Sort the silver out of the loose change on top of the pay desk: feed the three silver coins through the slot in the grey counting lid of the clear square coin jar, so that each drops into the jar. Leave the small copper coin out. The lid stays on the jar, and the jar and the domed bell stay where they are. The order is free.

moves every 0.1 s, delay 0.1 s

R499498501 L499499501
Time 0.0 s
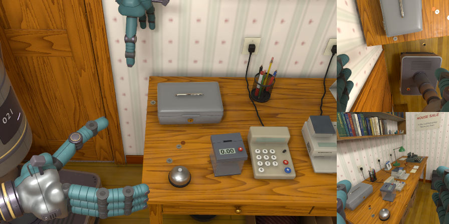C547 R467678376588507547546510412202t500381732i537616735m500616735r463616735e357570303 L471700531500600500485500401202t500620732i537383734m500383734r463383734e401526540

L503504498500498496500
L509511494499495490500
L513516491499492486500
L514518490499491484500
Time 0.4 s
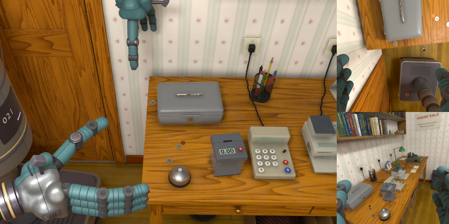C547 R467678376588508547546510412202t500381732i537616735m500616735r463616735e357570303 L475704529511599500491500400202t500620732i537383734m500383734r463383734e403526538

L511512492499493487500
L505505496
L501499500
L498498501500500499500
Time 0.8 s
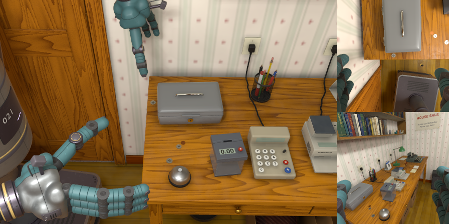C547 R467678376588508547546510412202t500381732i537616735m500616735r463616735e357570303 L478708526522598500498500400202t500620732i537383734m500383734r463383735e405526533

hold
hold
hold
hold
hold
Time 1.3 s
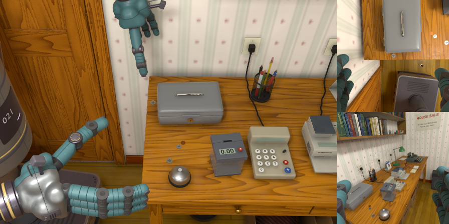C547 R467678376588508547546510412202t500381732i537616735m500616735r463616735e357570303 L478708526523597499497500400202t500620732i537383734m500383734r463383735e405525533

L498498502
hold
hold
hold
Li500499500r500499500
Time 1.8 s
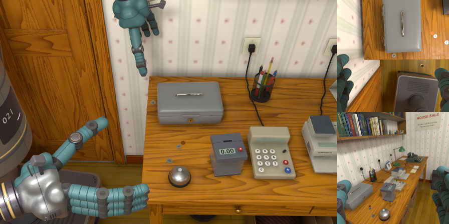C547 R467678376588508547546510412202t500381732i537616735m500616735r463616735e357570303 L478708527523597499497500400202t500620732i537383734m500383734r463383734e404525533

Li500491497r500491497
Li500478490r500478490
Li500466482r500466482
Li500464477r500464477
Li500476483r500476483
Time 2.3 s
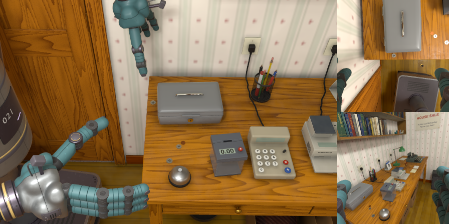C547 R467678376588508547546510412202t500381732i537616735m500616735r463616735e357570303 L478708527523597500498500400202t500620732i537350718m500383734r463350718e404525533

Li500486489r500486489
hold
hold
L501508501500500497500t500496500m500504500
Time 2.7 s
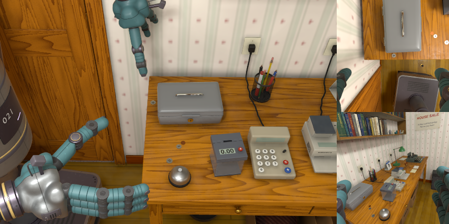C547 R467678376588508547546510412202t500381732i537616735m500616735r463616735e357570303 L478708527523597500497500400202t500619732i537336707m500383734r463336707e404525533

L503518500500499493500t500491500m500509500
L503525499500498491500t500488500m500512500
L504526500500498490500t500490500m500511500
L503526501500499491500t500492500m500511500
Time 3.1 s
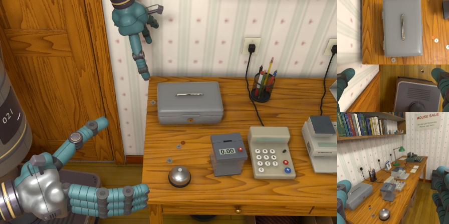C547 R467678376588508547546510412202t500381732i537616735m500616735r463616735e357570304 L480717526532595499499499400184t500608732i537336707m500396735r463336707e414529522

L502526502500499492500t500494500m500511500
L501525502501498494500t500494500m500511500e534528464
L501525502501498495500t500493499m500511499e533529467
L501523500501499496500t500493499m500511500
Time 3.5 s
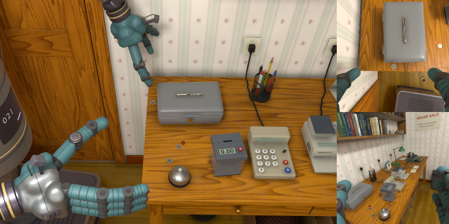C547 R467678376588508547546510412202t500381732i537616735m500616735r463616735e357570304 L481727527540592499500499400163t500600733i537336707m500410735r463336707e427539511

L500521501t500492499m500512500
L499512501t500492499m500513500
L499504501t500491500m500512500
Lt500491500m500512500
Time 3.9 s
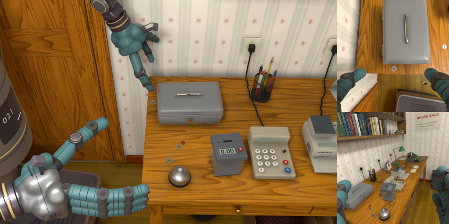C547 R467678376588508547546510412202t500381732i537616735m500616735r463616735e357570303 L482733527542591500501500400138t500591732i537336707m500425734r463336707e432546507

Lt500491500m500512500
Lt500490500m500512500
Lt500490500m500512500
Lt500489500m500512500
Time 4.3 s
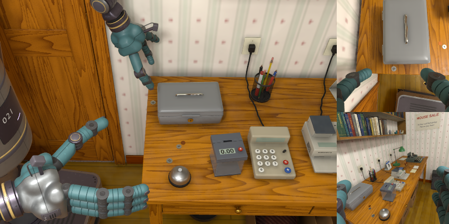C547 R467678376588508547546510412202t500381732i537616735m500616735r463616735e357570303 L482733526542591500501500400114t500581732i537336707m500439734r463336707e432546506

Lt500489500m500512500
R499500501 L499500501t500490500m500512494
R499504501e502508500 L499504501t500489500m500512487e501508499
R499511501e501514500 L499511501t500488500m500511481e501515499
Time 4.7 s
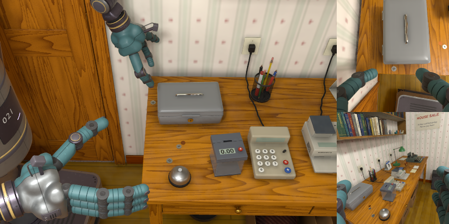C547 R467679376588508547546510412202t500381732i537616735m500616735r463616735e357571303 L482734527542591500501500400086t500569732i537336707m500455728r463336707e433546506

R499518501e501521500 L499519501t500488500m500511482e501522499
R499522501e502527498 L499523501t500488500m500511489e503526499
R499526501e503530497 L499526501t500488497m500510495e506529499
R499524501e503528498 L499524501t500488491e505527499
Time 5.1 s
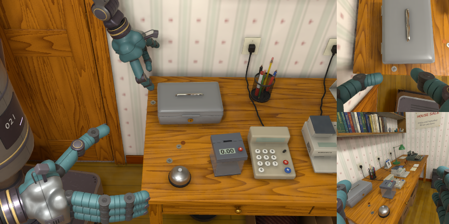C547 R467689376588508547546510412202t500381732i537616735m500616735r463616735e357580303 L482744527542591500501500400058t500555731i537336707m500468711r463336707e433556506

R499521501e502525499 L499521500t500489485m500505500e502525500
R499519501e501522500 L499519500t500489481m500503500e501523500
R498518501e501521501 L499518501t500489484e501522500
R499519500e502522500 L499520501t500491490e502523499
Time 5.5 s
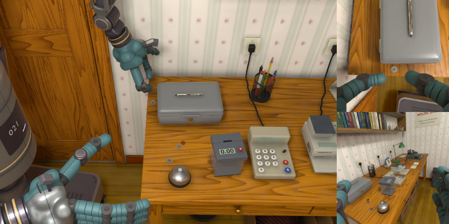C547 R467698376588507547546510412202t500381732i537616735m500616735r463616735e357590303 L482753527542591500501500400038t500539712i537336707m500473711r463336707e434565506

R499519500e502521501 L500519501t500493496e501522500
R500519501e502522500 L500520501t500495500e501523500
R499518501e501522500 L500519501t500496501e500522500
R499520501e501523500 L499520501t500506503m500503499e501523500
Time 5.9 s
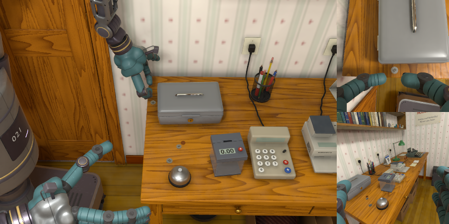C547 R467706376588507547546510412202t500381732i537616735m500616735r463616735e358598303 L482761527542591500501500400030t500532708i537336707m500474711r463336707e434573506

R499520501e501523500 L499520500t500497500m500500499e501523500
R499520501e502523500 L499520500e501523500
R499519501e501522500 L499520501m500499500e501523499
R499517501e500520501 L499517501e499520500
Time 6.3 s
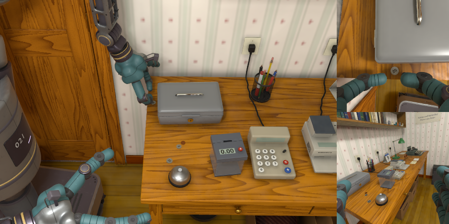C547 R467715376588507547546510412202t500381732i537616735m500616735r463616735e357607303 L482770527542591500501500400028t500530708i537336707m500474710r463336707e434582506

R499511501e499514502 L499511501e496515501
R499504501e500507502 L499504501e497508501
hold
hold
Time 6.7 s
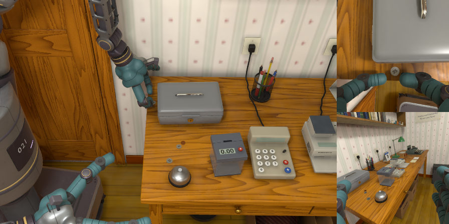C547 R467718376588507547546510412202t500381732i537616735m500616735r463616735e357610303 L482773527542591500501500400027t500529708i537336707m500474710r463336707e432586506

hold
hold
hold
L500500500500500502500
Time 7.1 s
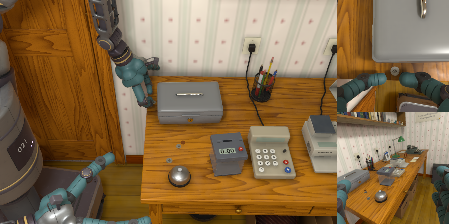C547 R467718376588508547546510412202t500381732i537616735m500616735r463616735e357610303 L482773527542591500501500400027t500529708i537336707m500474710r463336707e432586506

L502502499500500506500t500498498i500502502m500505498r500502502
L504503499499500509500t500500499i500500499m500501500r500500499
L504503499499500511500t500497499i500503502m500506498r500503502
L504503501500500511500t500501501i500499499m500499501r500499499
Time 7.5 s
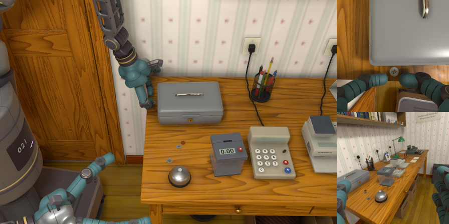C547 R467718376588508547546510412202t500381732i537616735m500616735r463616735e357610303 L482775526532595500501500400024t500528707i537341711m500477709r463341711e431585513

L505503500500501511500t500498500i500498498m500504499r500498498
L505503500499501511500t500500501i500494494m500497502r500494494
L505502501499500511500i500494494r500494494
L504502501499500511500i500496496r500496496
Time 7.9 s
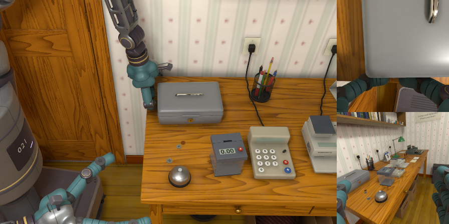C547 R467718376588508547546510412202t500381732i537616735m500616735r463616735e357610303 L484777526516599501501501400023t500528708i537343713m500476710r463343713e430587527

L503503499498501510500i500496497r500496497
L502505499498501506500
L500505500
L499505499i500494494r500494494
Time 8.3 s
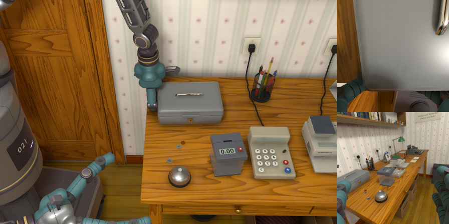C547 R467718376588508547546510412202t500381732i537616735m500616735r463616735e357610303 L485779526506600500500500400024t500528708i537341712m500475711r463341712e432592535

L498504500i500494494r500494494
L499505500i500494494r500494494
L499498501500500500500i500494494r500494494
L499498501m500500501
